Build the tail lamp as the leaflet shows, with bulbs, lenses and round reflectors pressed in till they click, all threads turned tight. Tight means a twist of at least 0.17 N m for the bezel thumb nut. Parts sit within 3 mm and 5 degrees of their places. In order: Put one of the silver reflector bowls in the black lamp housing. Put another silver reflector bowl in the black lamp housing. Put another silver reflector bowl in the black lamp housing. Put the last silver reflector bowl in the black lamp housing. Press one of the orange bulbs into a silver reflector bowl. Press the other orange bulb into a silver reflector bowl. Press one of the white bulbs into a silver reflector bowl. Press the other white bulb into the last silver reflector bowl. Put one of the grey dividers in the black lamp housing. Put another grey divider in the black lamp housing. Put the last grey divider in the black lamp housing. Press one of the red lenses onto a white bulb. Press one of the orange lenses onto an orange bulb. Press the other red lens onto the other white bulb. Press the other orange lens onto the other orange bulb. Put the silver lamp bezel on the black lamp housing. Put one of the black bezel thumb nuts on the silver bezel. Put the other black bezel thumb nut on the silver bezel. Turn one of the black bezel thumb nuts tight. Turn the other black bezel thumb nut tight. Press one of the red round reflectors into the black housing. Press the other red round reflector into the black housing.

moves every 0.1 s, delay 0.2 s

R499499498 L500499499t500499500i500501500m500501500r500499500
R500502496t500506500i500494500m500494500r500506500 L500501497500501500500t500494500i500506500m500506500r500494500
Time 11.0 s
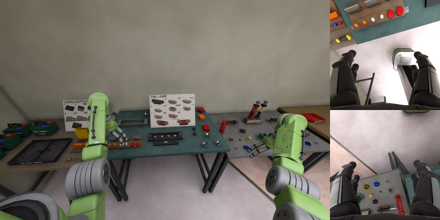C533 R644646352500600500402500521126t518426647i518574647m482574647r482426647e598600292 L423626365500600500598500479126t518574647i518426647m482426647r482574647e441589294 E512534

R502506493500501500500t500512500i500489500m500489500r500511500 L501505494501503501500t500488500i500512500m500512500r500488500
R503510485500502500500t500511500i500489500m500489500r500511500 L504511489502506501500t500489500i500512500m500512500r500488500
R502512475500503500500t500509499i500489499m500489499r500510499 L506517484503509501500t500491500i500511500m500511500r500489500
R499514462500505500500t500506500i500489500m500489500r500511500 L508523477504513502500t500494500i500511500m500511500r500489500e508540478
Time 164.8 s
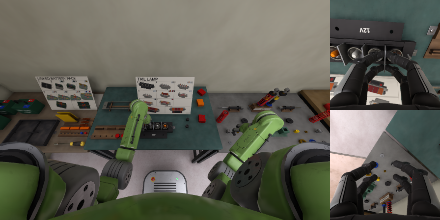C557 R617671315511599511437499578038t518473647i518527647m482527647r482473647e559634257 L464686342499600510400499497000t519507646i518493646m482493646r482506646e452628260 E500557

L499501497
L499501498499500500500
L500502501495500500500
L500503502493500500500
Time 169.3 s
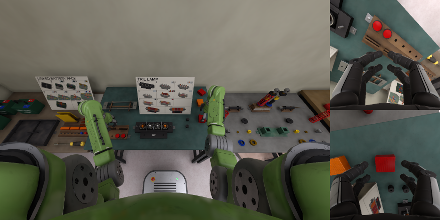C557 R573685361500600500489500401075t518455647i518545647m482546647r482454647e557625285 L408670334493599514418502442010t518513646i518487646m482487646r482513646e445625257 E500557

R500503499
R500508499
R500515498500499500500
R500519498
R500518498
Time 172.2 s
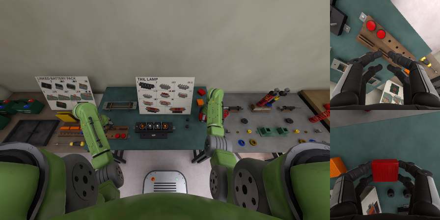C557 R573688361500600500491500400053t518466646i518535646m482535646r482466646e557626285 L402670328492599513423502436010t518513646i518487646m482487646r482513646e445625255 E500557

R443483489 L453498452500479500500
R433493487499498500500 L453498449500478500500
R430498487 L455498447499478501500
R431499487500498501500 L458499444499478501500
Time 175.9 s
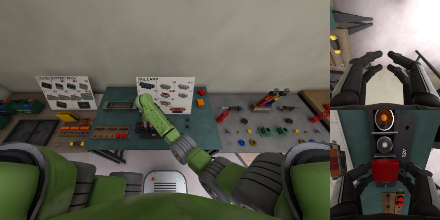C557 R472682343500600500501500400053t518466646i518535646m482535646r482466646e520624283 L352671249485599500514503401010t518513646i518487646m482487646r482513646e438625246 E500557

R502503499500500493500
R501503499501500494500
R501503499
R501503499
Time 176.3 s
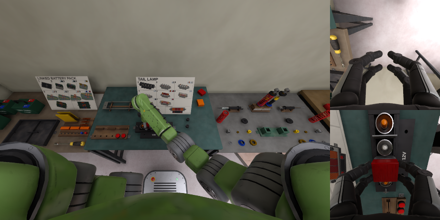C557 R473683343510599500501500400053t518466646i518535646m482535646r482466646e517622284 L352671249485599500514503401010t518513646i518487646m482487646r482513646e438625246 E500557

R499502499
R498500499
R497499499
R498500499500500501500
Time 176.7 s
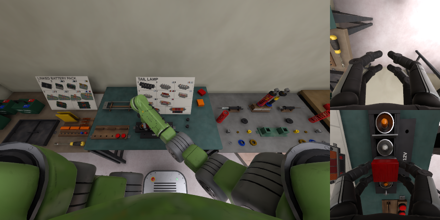C557 R472684343512599500501500400053t518466646i518535646m482535646r482466646e516622285 L352671249485599500514503401010t518513646i518487646m482487646r482513646e438625246 E500557

R500500499500500504500
R503501499500500507500
R504501499500500508500
R504502499500500507500
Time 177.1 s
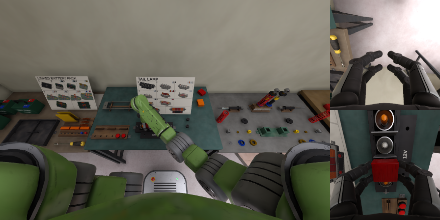C557 R471684343509600500501500400053t518466646i518535646m482535646r482466646e516622284 L353671249485599500514503401010t518513646i518487646m482487646r482513646e438625246 E500557

R503502499
R502502499
R502503499
R502504499
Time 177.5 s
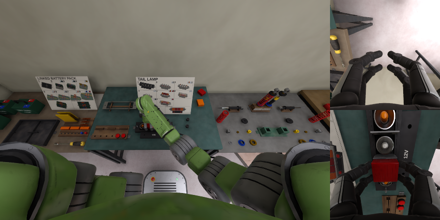C557 R472685343500600500501500400053t518466646i518535646m482535646r482466646e520625283 L352671249485599500514503401010t518513646i518487646m482487646r482513646e437625246 E500557

R502504499
R502504499
R501504499
R501505499
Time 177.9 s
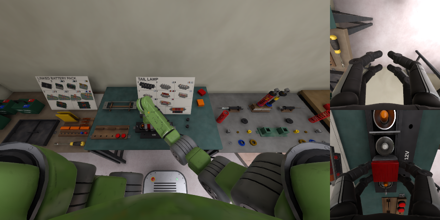C557 R472688343500600500501500400053t518466646i518535646m482535646r482466646e520625282 L353671249485599500514503401010t518513646i518487646m482487646r482513646e438625246 E500557

R501505499
R502506499
R502508499
R501499499500500500500
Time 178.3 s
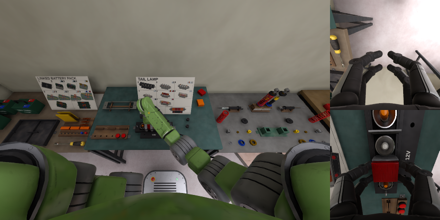C557 R472689343500600500501500400053t518466646i518535646m482535646r482466646e520626283 L352671249485599500514503401010t518513646i518487646m482487646r482513646e438625247 E500557

R502499499
hold
hold
hold
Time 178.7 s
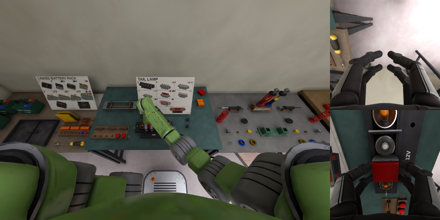C557 R472689343499600500501500400053t518466646i518535646m482535646r482466646e520626283 L352671249485599500514503401010t518513646i518487646m482487646r482513646e438625247 E500557

hold
R502500498500500499500
R503502498
R503505498499501499500
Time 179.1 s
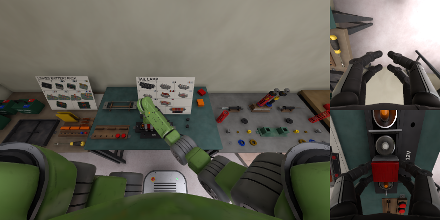C557 R472689343499600500501500400053t518466646i518535646m482535646r482466646e520626283 L353671249485599500514503401010t518513646i518487646m482487646r482513646e438625247 E500557

R504507498
R504508497499500498500i500459484r500538487
R501499499500500500500
R501499499500500500500
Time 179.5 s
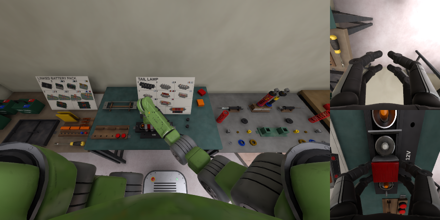C557 R472690344500600500500500400053t518466646i518535646m482535646r482466645e520626283 L353671249485599500514503401010t518513646i518487646m482487646r482513646e438625247 E500557

hold
hold
R502500499500500499500
hold
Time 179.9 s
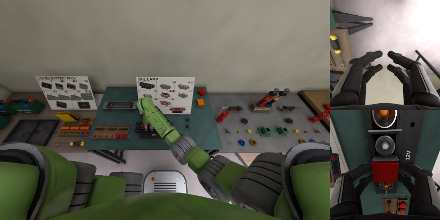C557 R472689343499600500500500400053t518466646i518535646m482535646r482466646e520626283 L352671249485599500514503401010t518513646i518487646m482487646r482513646e438625246 E500557

hold
R502498498500500499500
R502494498
R501487499
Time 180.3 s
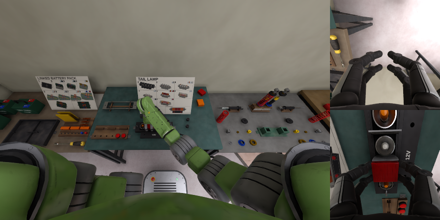C557 R472689343500600500500500400053t518466646i518535646m482535646r482466646e520626283 L353671249485599500514503401010t518513646i518487646m482487646r482513646e438625247 E500557

R501482499
R501486499
R501493499
R500496499
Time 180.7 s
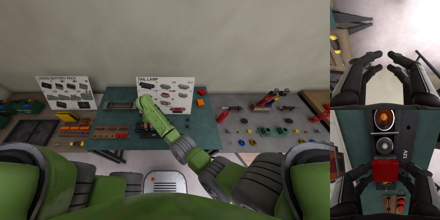C557 R472684343501600500500500400053t518466646i518535646m482535646r482466646e520625283 L352671249485599500514503401010t518513646i518487646m482487646r482513646e438625246 E500557

hold
hold
hold
hold
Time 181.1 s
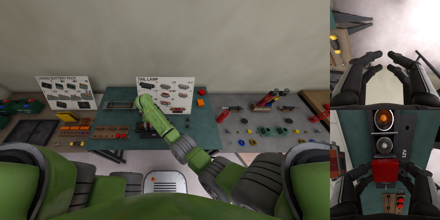C557 R472682343501600500500500400053t518466646i518535646m482535646r482466646e520624283 L352671249485599500514503401010t518513646i518487646m482487646r482513646e438625246 E500557

hold
hold
hold
hold
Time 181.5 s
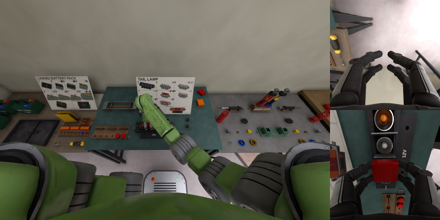C557 R472682343501600500500500400053t518466646i518535646m482535646r482466646e520624283 L352671249485599500514503401010t518513646i518487646m482487646r482513646e438625246 E500557

hold
hold
hold
hold
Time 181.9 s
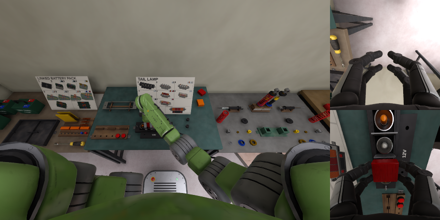C557 R472682343501600500500500400053t518466646i518535646m482535646r482466646e520624283 L352671249485599500514503401010t518513646i518487646m482487646r482513646e438625246 E500557

hold
hold
hold
R501500499500500497500
R502500499500500494500
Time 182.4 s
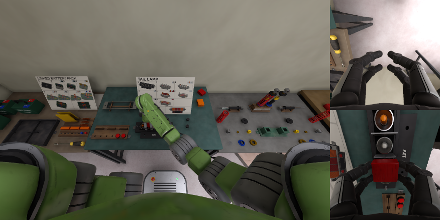C557 R472682343501600500500500400053t518466646i518535646m482535646r482466646e520624283 L352671249485599500514503401010t518513646i518487646m482487646r482513646e438625246 E500557

R501500499500500493500
R501500500500499494500
R501502499500499496500
R501504499500500498500
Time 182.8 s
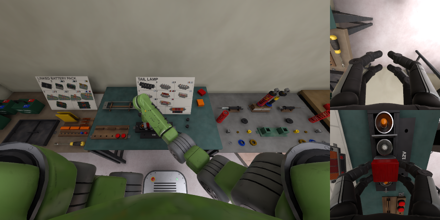C557 R473683343507600500500500400053t518466646i518535646m482535646r482466646e517622284 L352671249485599500514503401010t518513646i518487646m482487646r482513646e438625246 E500557

R500503499
R499500499
R497499499
R497499499
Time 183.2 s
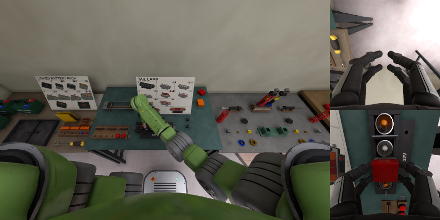C557 R473684343512599499501499400053t518466646i518535646m482535646r482466646e516621285 L353671249485599500514503401010t518513646i518487646m482487646r482513646e438625246 E500557

R499500499501500503500
R502501499500500506500
R504502499500500507500
R504501499500500508500
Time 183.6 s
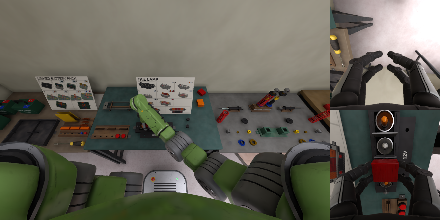C557 R471684343510599500501500400053t518466646i518535646m482535646r482466646e516622285 L353671249485599500514503401010t518513646i518487646m482487646r482513646e438625246 E500557

R503502499
R502502499500500502500
R502502499
R502503499
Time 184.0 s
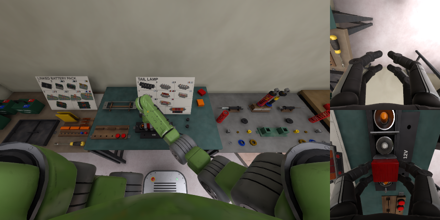C557 R472685343501600499501499400053t518466646i518535646m482535646r482466646e519625283 L352671249485599500514503401010t518513646i518487646m482487646r482513646e437625246 E500557

R501504499
R501504499
R502504499
R502505499
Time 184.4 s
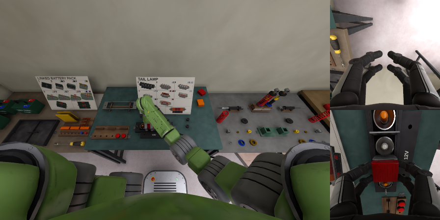C557 R472687343501600499501499400053t518466646i518535646m482535646r482466646e520625283 L352671249485599500514503401010t518513646i518487646m482487646r482513646e438625246 E500557

R501505499
R500505499
R500504499
R501504499
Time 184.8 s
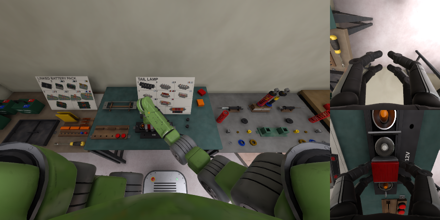C557 R472689343501600499501499400053t518466646i518535646m482535646r482466646e520626283 L352671249485599500514503401010t518513646i518487646m482487646r482513646e438625246 E500557

R502503499
hold
hold
hold
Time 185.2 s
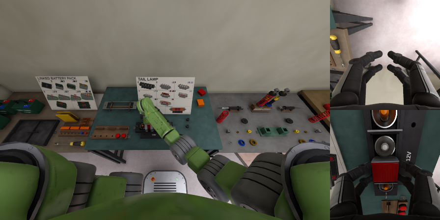C557 R472691343500600500501500400053t518466646i518535646m482535646r482466646e520626283 L352671249485599500514503401010t518513646i518487646m482487646r482513646e438625247 E500557

R502503499
R502506498
R503509497
R503512497
R504514497
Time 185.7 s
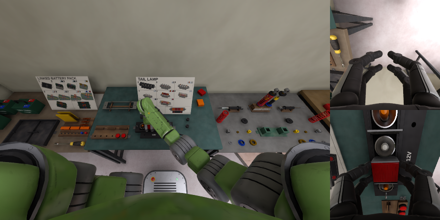C557 R472691344500600500501500400053t518466646i518535646m482535646r482466646e520626283 L352671249485599500514503401010t518513646i518487646m482487646r482513646e438625247 E500557

R504516496
R504518496
R505518496i500460486r500539486
R505518496
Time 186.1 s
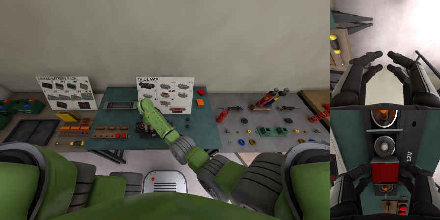C556 R472692344500600501501501400053t518466646i518535645m482535646r482466646e520626284 L352671249485599501514503401010t518513646i518487646m482487646r482513646e437625248 E500557

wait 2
Rt500517496i500475494m500475494r500525494
R505517496t500503500i500495500m500495500r500505500
Rt500499500i500500501m500500501r500499500
R505515496t500499500i500501500m500501500r500499500
R503504497t500499500i500502500m500502500r500499500
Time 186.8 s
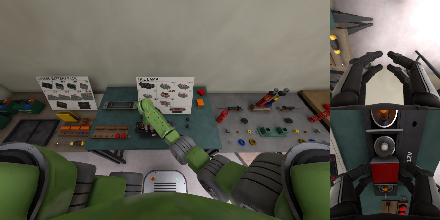C556 R472692344500600501501501400056t518464646i518536646m482536646r482464646e520626284 L352671249485599501514503401010t518513646i518487646m482487646r482513646e437625248 E500557

R503499497t500499500i500502500m500503500
R503487497t500493501i500508501m500508501r500492501
R506474499t500490501i500509501m500509501r500490501
R522472503
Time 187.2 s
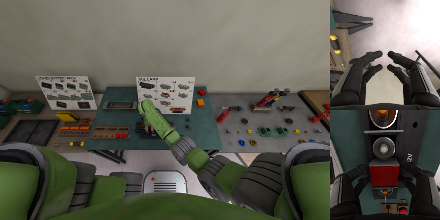C557 R473693342500600499501499400061t518461646i518538646m482538646r482461646e521627282 L353671249485599500514502401010t518513646i518487646m482487646r482513646e438625246 E500557

R542479508500499500500t500497500i500503500m500503500r500497500
R557488512
R565495514r500501500
R568499514499499499500
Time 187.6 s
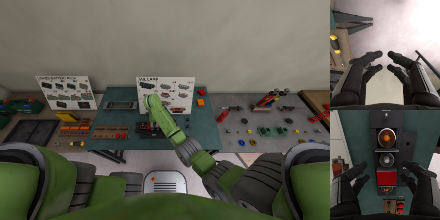C557 R482684344500600500501500400077t518453647i518546647m482546647r482453647e526627281 L353671249485599500514503401010t518513646i518487646m482487646r482513646e438625247 E500557

R568499514500498499500
R567498514500498499500
R567499514
R568499514500499499500
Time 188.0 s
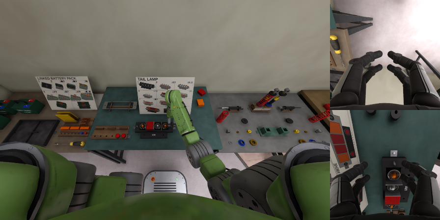C557 R514682351500600500503500400076t518453647i518546647m482546647r482454647e537628279 L352671249485599500514503401010t518513646i518487646m482487646r482513646e437625246 E500557

R569499514500499499500
R568499514500499499500
R567499514500498499500
R567498514
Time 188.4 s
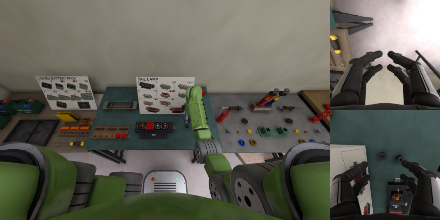C557 R543682358500600499505499400076t518454647i518546647m482546647r482454647e546627281 L352671249485599500514503401010t518513646i518487646m482487646r482513646e437625246 E500557

R566498513500499499500
R559499512
R549499510501499499500
R537500507
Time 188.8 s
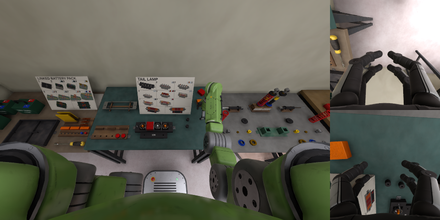C557 R568681363500600498507498400076t518454647i518546647m482546647r482454647e556624288 L352671249485599500514503401010t518513646i518487646m482487646r482513646e437625246 E500557

R526501505
R515502502
R507502501
hold
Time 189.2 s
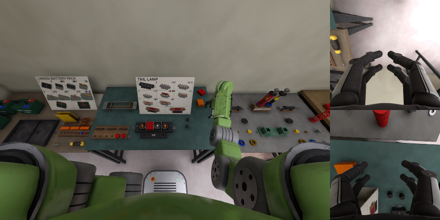C557 R585682367500600499508499400076t518454647i518546647m482546647r482454647e563620294 L352671249485599500514503401010t518513646i518487646m482487646r482513646e437625246 E500557

hold
R500499499
hold
B501500500
B507502500
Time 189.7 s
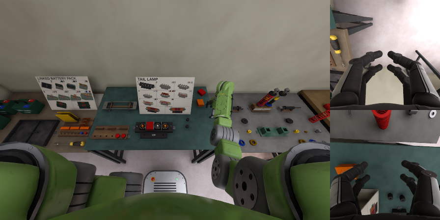C557 R587682368501600499508499400076t518454647i518546647m482546647r482454647e564620294 L352671249485599500514503401010t518513646i518487646m482487646r482513646e437625246 E500557

B518505500
B531509500
B540511501
B546513501
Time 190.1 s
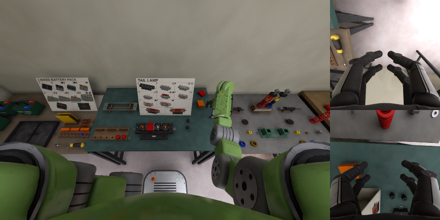C556 R586682369501600500508500400076t518454647i518546647m482546647r482454647e563620296 L352671250485599501514503401010t518513646i518487646m482487646r482513646e436625248 E500557

B547513501
B543512500
B535510500
B524507500
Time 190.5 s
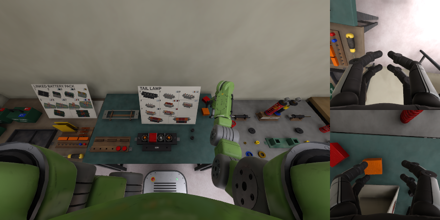C557 R587683367501600499508499400076t518454647i518546647m482546647r482454647e564620294 L352671248485599500514502401010t518513646i518487646m482487646r482513646e437625245 E500557

B512504500
hold
hold
hold
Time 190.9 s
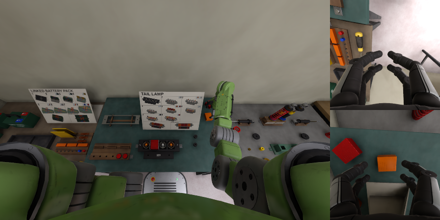C557 R587682366501600499508499400076t518454647i518546647m482546647r482454647e564620291 L352671247485599500514502401010t518513646i518487646m482487646r482513646e438625244 E500557

hold
hold
hold
hold
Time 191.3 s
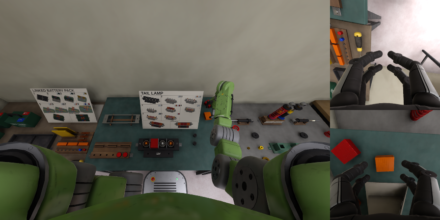C556 R587682368501600499508499400076t518454647i518546647m482546647r482454647e563620296 L352671249485599501514503401010t518513646i518487646m482487646r482513646e437625248 E500557

hold
hold
R499504500
R497509503500499500500
